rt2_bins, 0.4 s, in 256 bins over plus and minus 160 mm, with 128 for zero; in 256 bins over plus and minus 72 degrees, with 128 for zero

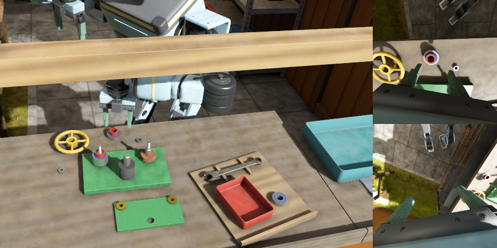R 347 -113 1124, 0 0 -100, 0 100 0, 110. L 426 200 942, 1 -1 -100, -63 77 -1, 64. Base. Camera 1189 995 1848, -64 -44 -63, -62 78 10

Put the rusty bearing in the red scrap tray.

0 128 128 128 128 128 128 0 135 209 156 128 128 128 106 128 128 128
